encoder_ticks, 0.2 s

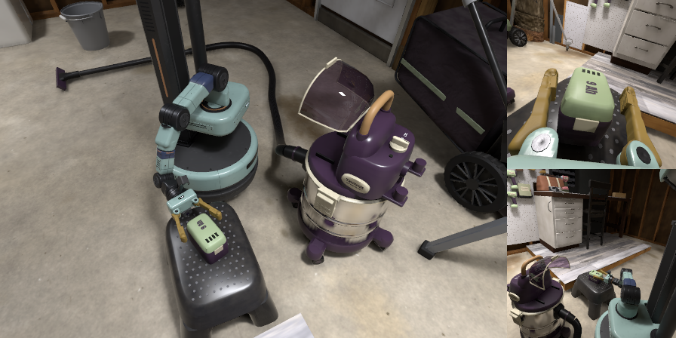R joints 97 87 68 112 80 23, 210 -446 311, 85 -52 0, -52 -85 0, 100. Torso joints 140. Camera 508 -831 1038, -23 64 -73, 94 34 -1
3153,3038,2823,3327,2959,2308,100,140

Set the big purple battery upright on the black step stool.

3172,2910,2944,3272,2927,2319,100,140
